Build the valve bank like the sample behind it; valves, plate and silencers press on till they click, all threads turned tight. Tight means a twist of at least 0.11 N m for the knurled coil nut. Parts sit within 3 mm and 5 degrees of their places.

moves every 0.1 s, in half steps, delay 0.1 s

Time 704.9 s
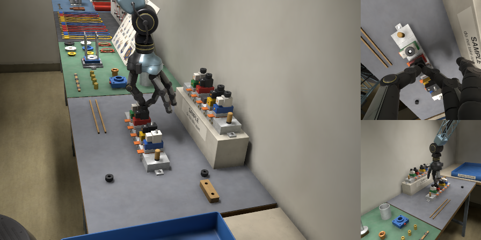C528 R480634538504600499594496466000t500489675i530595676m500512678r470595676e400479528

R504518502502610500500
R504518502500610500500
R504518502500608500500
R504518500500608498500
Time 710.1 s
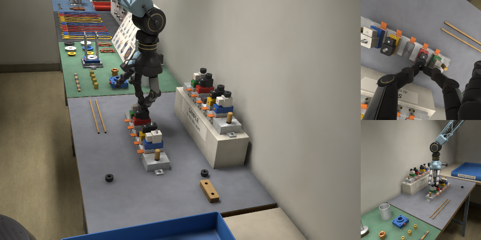C528 R480633538499600502427498568008t500483676i530625657m500515678r470625657e410484490

R498500498498394500500
R500500500498396500500
R500500502498398500500
R500502498500412500500
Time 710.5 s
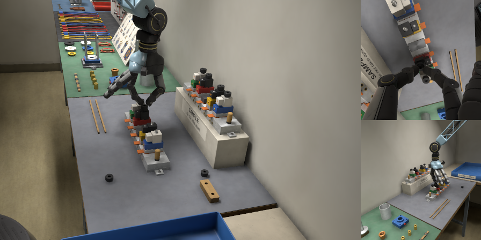C528 R480633538498600500400498498008t500483676i530625657m500515678r470625657e414489480

R500506498500448498500
R500510500
hold
hold
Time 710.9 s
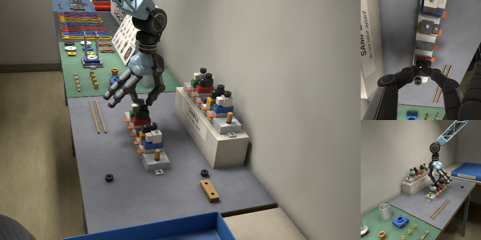C528 R480634538499600499409499458008t500483676i530625657m500515678r470625657e416492476

hold
Rt500502500m500498500
R500502500500500500500t500504500m500495500
hold
Rt500504500m500494500
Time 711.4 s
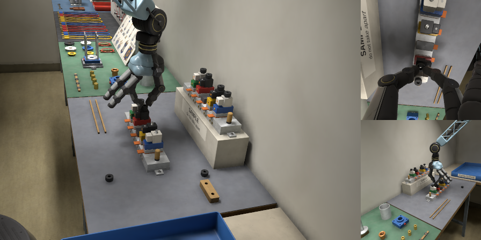C528 R480634538499600499409499458006t500485676i530625657m500514678r470625657e416492476

Rt500505500m500493499
hold
Rt500506498i500498501m500487495r500498502
Rt500514493i500495505m500473487r500493506
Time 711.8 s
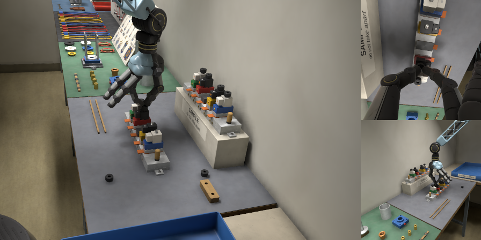C528 R480633538499600499409498458002t500489676i530625657m500513679r470625657e416492476

Rt500522488i500493506m500462478r500493506
Rt500523487i500492506m500461477r500492506
Ri500492506r500492506
Ri500492506r500492506
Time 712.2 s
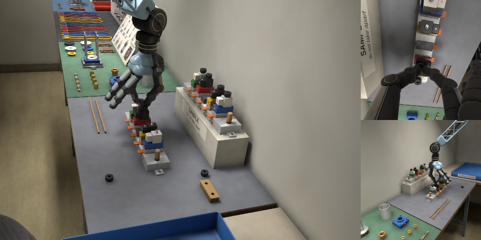C528 R480633538499600499409498458000t500489676i530617663m500513679r470617663e416492476

Ri500492505r500492505
Ri500492505r500492505
Ri500492505r500492505
R500506502i500492505r500492505
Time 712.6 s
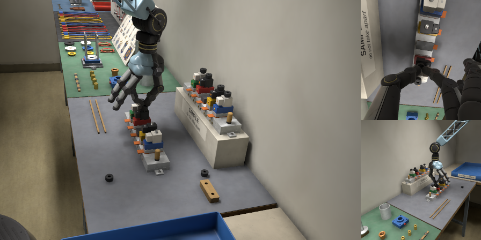C528 R480633538499600499409498458000t500489676i530607670m500513679r470607670e416492476

R500514502i500493504r500493504
R500518502500512500500e508510501
R500520502500550500500
R500520502502586500500
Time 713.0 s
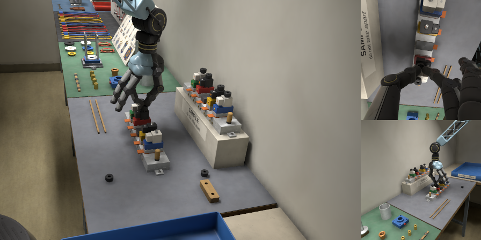C528 R480633538499600499408498460001t500489676i530599675m500513679r470599675e416492476

R500520502502604500500
R500520502504608502500i500498500r500499500
R501520504502608502500
R501520504502608500500i500497501r500498500
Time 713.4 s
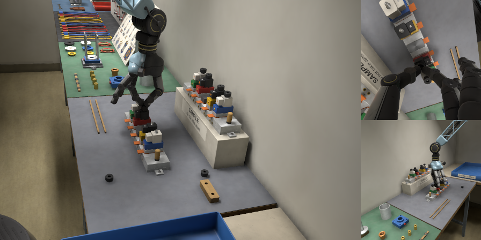C528 R480634538499600501403498526001t500489676i530598675m500512679r470598675e413488483

R501520504502610500500r500497501
R501520504502610500500
R501520504502608502500
R501520504502608500500
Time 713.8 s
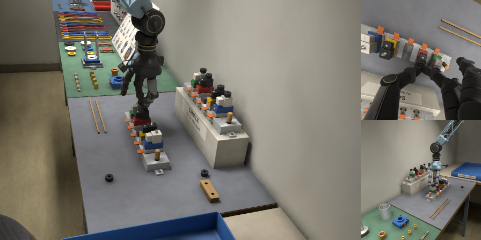C528 R480634538500600503449497586001t500489675i530595676m500512679r470595676e410484493

R504520502504610500500
R504520502504610500500
R504520502504610500500
R504520502502608500500
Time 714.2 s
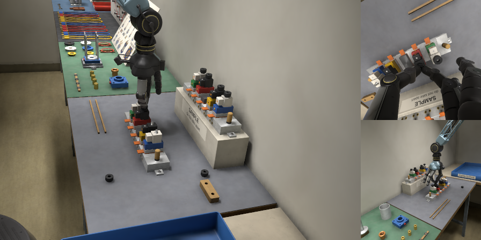C528 R480634538502600504523496597001t500488675i530595676m500512679r470595676e406480504

R504520502502608500500
R504520502502610500500
R504520502502610500500
R504520500502608498500
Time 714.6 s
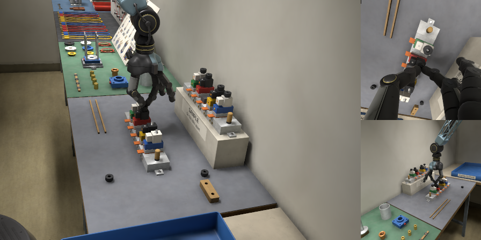C528 R480634538504600502584496553001t500488675i530595676m500512679r470595676e403479516

R502520500502608498500
R502520500502610498500
R502520500502610500500
R502520500500610500500
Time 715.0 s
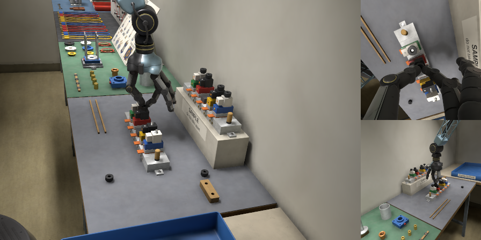C528 R480634538504600500598496479001t500488675i530595676m500512679r470595676e400480528

R502520500500608500500
R500520500500608498500
R500520500500610498500
R500520500500610500500
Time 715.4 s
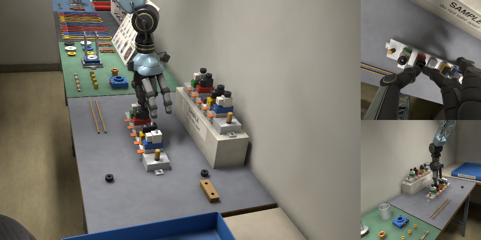C528 R480634537503600498556496417001t500488675i530595676m500512679r470595676e398482539

R500520500502610502500
R500520502502608500500
R500520502502608500500
R500520502500606502500
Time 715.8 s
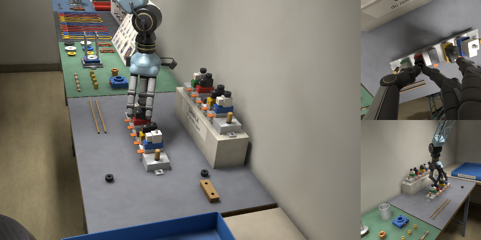C528 R480634537501600498481498402001t500488675i530595676m500512679r470595676e396486551

R500520502502606502500
R500520502502604500500
R500520502502604500500
R500520502502604502500
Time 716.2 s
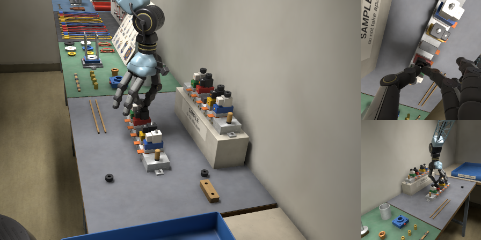C528 R479634537499600499419499441001t500488675i530595676m500512679r470595676e394491561

R500520502502604502500
R500520502500578500500
R500520502500540500500
hold
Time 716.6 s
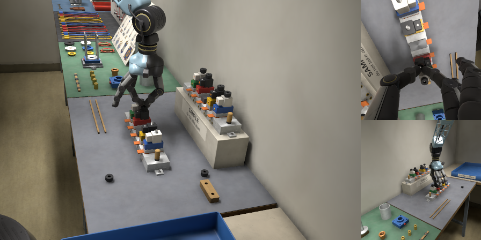C528 R479634537499600501400499504001t500488675i530595676m500512679r470595676e393497568

hold
R500510502t500523488m500463478r500501500
R502500502t500516492i500509496m500472485r500509496
R502496502500492500500t500504498i500520489m500490495r500520489
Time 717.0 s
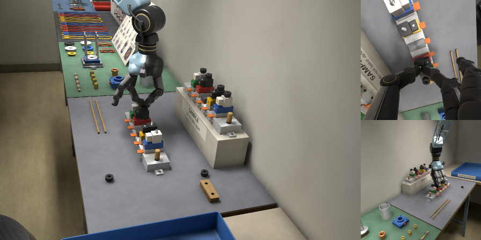C528 R479634537499600501400498509001t500488675i530595676m500512679r470595676e393497569

R502492502500480500500t500496500i500522486m500502499r500523485
R502492502498448500500t500495500i500520486m500503499r500519486
R500496500498418500500t500494501i500513490m500504500r500512490
R500500500498402498500t500497501m500502501
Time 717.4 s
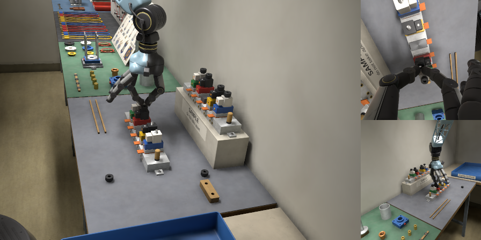C528 R480633538498600500400498492003t500486675i530618663m500512677r470618662e393495567

R500500498498398498500
R500500500498398500500
R500502500498396500500
R502500498498396500500
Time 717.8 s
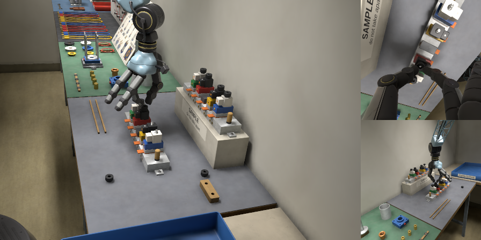C528 R480633538499600498431498428009t500483676i530625657m500515678r470624657e394490559

R500500498498394500500
R502500500500394500500
R500500500500394500500
R500498500498394500500
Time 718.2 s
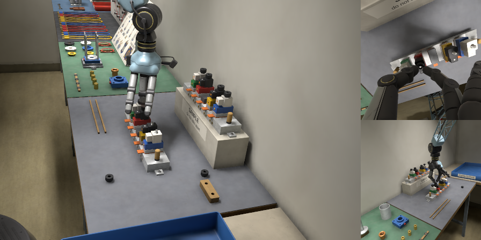C528 R480633538502600497500497400009t500483676i530624657m500514678r470625657e396485548

R500500502498396498500
R502500502498396498500
R502500498500396500500
R500500500500396500500
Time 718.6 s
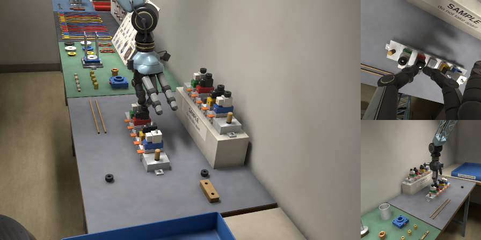C528 R480633538505600498569495428009t500483676i530624657m500514678r470625657e397481538

R500500500498398500500
R500500500498400500500
R500502500498400500500
R500502500500400500500
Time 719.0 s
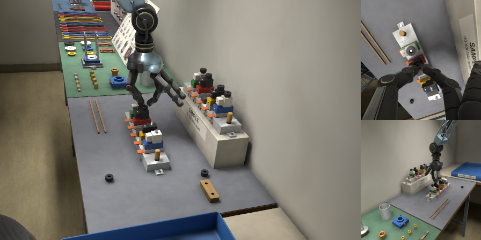C528 R480633538505600500600495494009t500483676i530624657m500514678r470625657e400479526

R498500502500400500500
R500498500498398500500
R500500500498396500500
R500500500498394500500
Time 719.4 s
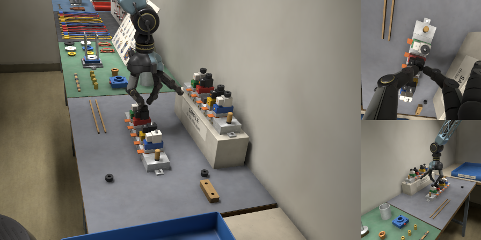C528 R480633538505600502578495562009t500483676i530624657m500514678r470625657e402479515

R500500500500394500500
R498500500500394500500
R498502500498396500500
R500502500498396500500
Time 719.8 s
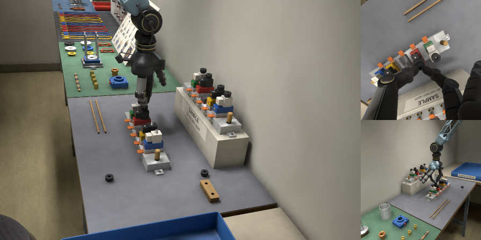C528 R480633538502600504513496599009t500483676i530624657m500514678r470625657e406480504

R500500502498394500500e521516444
R500500500500394500500
R500500498500396500500
R498500498498396500500
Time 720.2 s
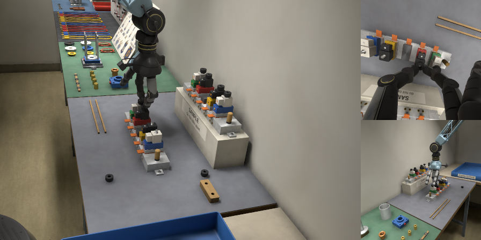C528 R480633539500600503441497580009t500483676i530624657m500514678r470625657e410483493

R498500500498394500500
R500500500498394500500
R500502498498394500500
R500502498498396498500
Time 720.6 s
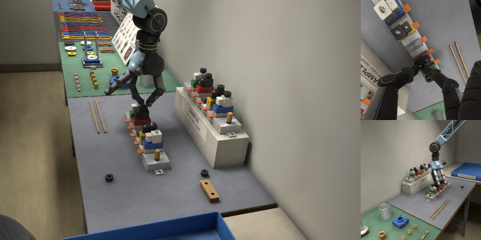C528 R480633538498600501402498517009t500483676i530624657m500514678r470625657e413488484

R500502500500410500500
R500506500500450500500
R500508500500484500500
R498506502
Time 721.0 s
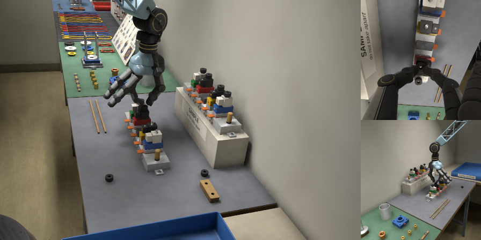C528 R480634538498600499409498458009t500483676i530624657m500514678r470625657e416492477

hold
hold
Rt500502500m500499500
Rt500505500m500496500
Rt500506500m500495500
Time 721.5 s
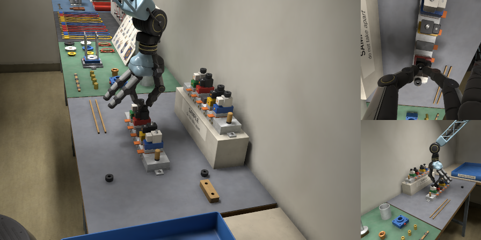C528 R480634538498600499409498458007t500483676i530624657m500514678r470625657e416492477

Rt500506499
Rt500506499m500494499
Rt500504498m500494497
Rt500513494i500497502m500479490r500495504
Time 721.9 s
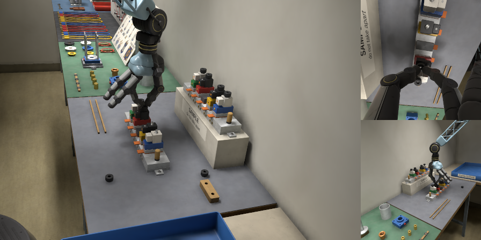C528 R480634538499600499409498458002t500488676i530624657m500513679r470625657e416492477

Rt500520490i500494505m500467482r500493506
Rt500524488i500491507m500462478r500492506
Ri500493505r500492506
Ri500495503r500492506
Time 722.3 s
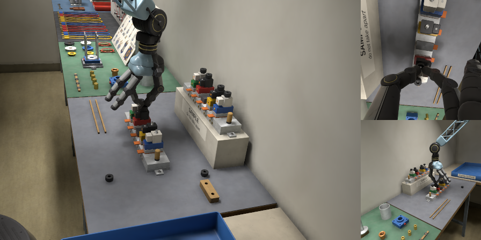C528 R480634538499600499409498458000t500489676i530613667m500513679r470617663e416492477

Rt500523487i500499501r500492505
Ri500501499r500492505
Rr500492505
R500510502r500492505
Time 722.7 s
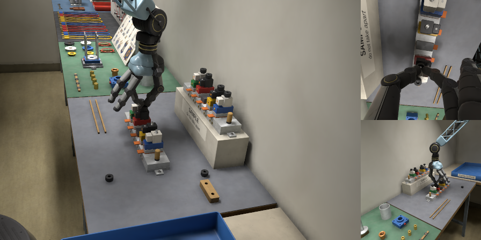C528 R480634538499600499409498458000t500489676i530605672m500513679r470607669e416492477

R500518502500504500500r500492504
R500520502500536500500r500492504
R500520502502576500500
R500520502502600500500
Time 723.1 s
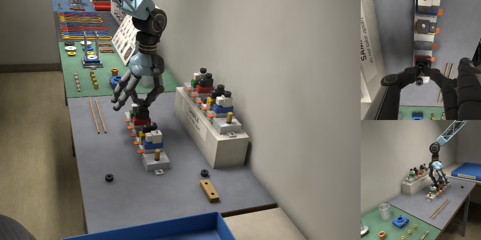C528 R480634538499600499404498473000t500489675i530603674m500513678r470598675e416491478

R500520502502608500500
R500520502502608502500
R500520502504608500500
R501520504504608500500
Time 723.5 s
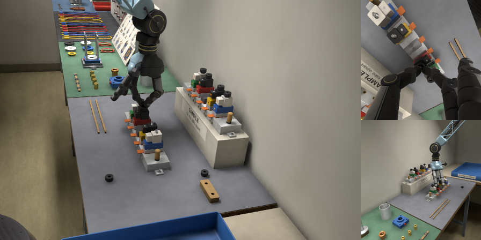C528 R480634538499600502411498545000t500489675i530603674m500513678r470596676e413487487

R501520504502608500500
R501520504502608502500
R501520504502608502500
R503520504502608500500
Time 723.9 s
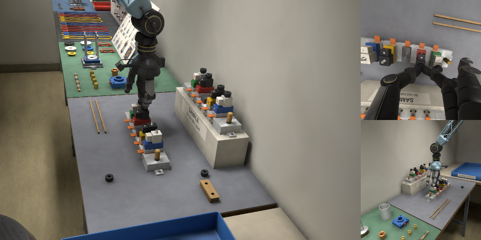C528 R480634538501600504467497594000t500489675i530603674m500513678r470596676e409483496

R503520504502608500500
R503520504502610500500
R504522502504610500500
R504522502504608500500
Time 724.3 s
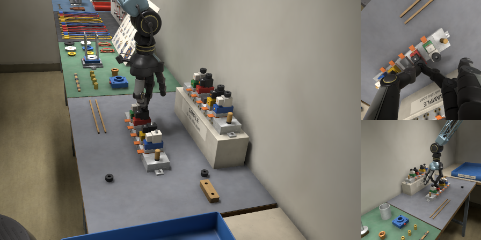C528 R480634538503600503542496591000t500489675i530603674m500512678r470596676e406480508

R504522502504608500500
R504522502502608500500
R504522502502608498500
R504522500502608498500
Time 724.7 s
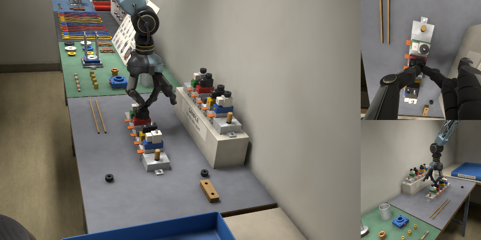C528 R480634538504600501593496537000t500489675i530602674m500512678r470596676e403479519

R504522500502608498500
R504522500502608500500
R502522500502608500500
R502522500500608498500
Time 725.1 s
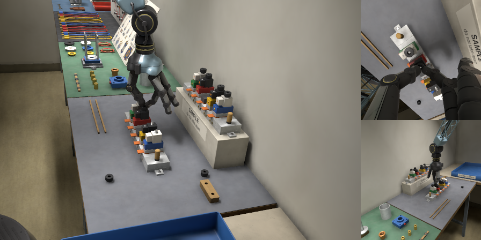C528 R480634538504600500593496462001t500489675i530602674m500512678r470596676e400480531

R502522500500608498500
R502522500500608500500
R502522500502598500500
R500522500500576500500
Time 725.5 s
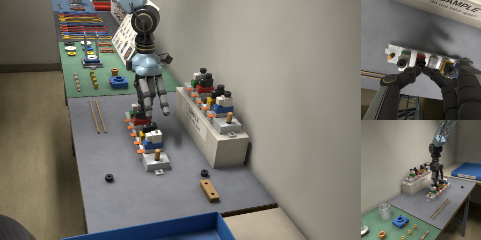C528 R480634538503600498541497409001t500489675i530602674m500513678r470596676e398483543

R500522500500558500500
R500522500500552500500
R500520500500552500500
R500520500500552500500
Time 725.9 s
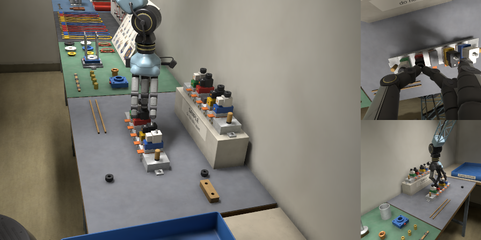C528 R480634537502600497500497400001t500489675i530602674m500513678r470596676e396485550

R500522500500550500500
R500520500502550500500
R500520500502552502500
R500520500502552502500
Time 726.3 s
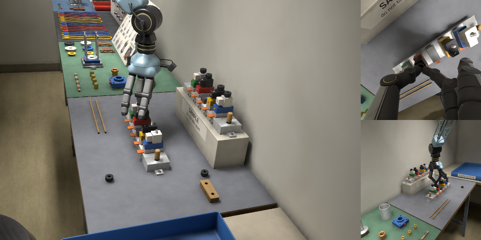C528 R480634537501600498466498406001t500489675i530602674m500512678r470596676e395488555

R500520502500552500500
R500520502500552500500
R500520502500552500500
R500520502502552502500
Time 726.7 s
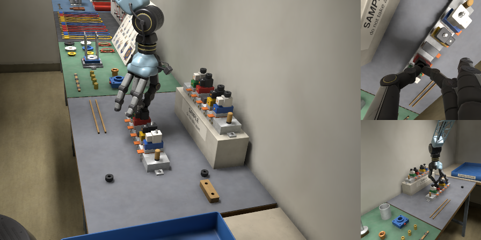C528 R480634537500600498435498424001t500489675i530602674m500512678r470596676e395491559

R500520502502552500500
R500520502502552500500
R500520502500552500500
R500520502500552502500
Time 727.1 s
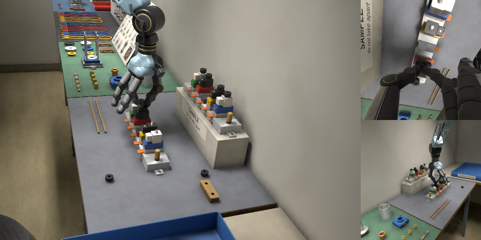C528 R480634537499600499412499452001t500488675i530602674m500512678r470596676e394493564

R500520502502552500500
R500520502502552500500
R500520502502546500500
R500520502500534502500
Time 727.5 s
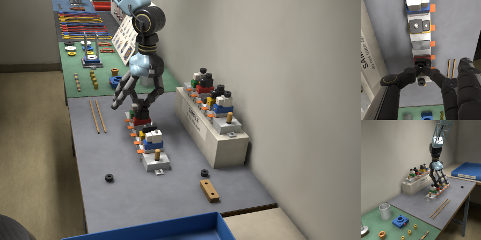C528 R480634537499600500401499485000t500489675i530602674m500512678r470596676e394496568

R502502500500494500500
hold
R502502500
hold
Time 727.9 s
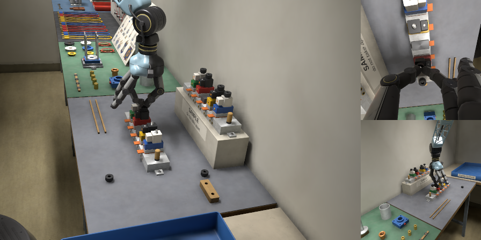C528 R480634537498600500401498485000t500489675i530602674m500512678r470596676e394496568

hold
Rt500523488r500499500
R502500500t500516492i500509494m500472485r500507497
Rt500503498i500517488m500490495r500520489
Rt500494501i500515489m500503500r500521487
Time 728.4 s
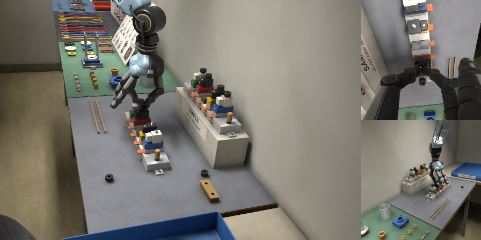C528 R480634537498600500401498486000t500489675i530605672m500512678r470600674e394496568

Rt500492501i500518486m500505500r500521485
Rt500491501m500506500
Rt500494501m500503501
R500498500t500498500m500501500
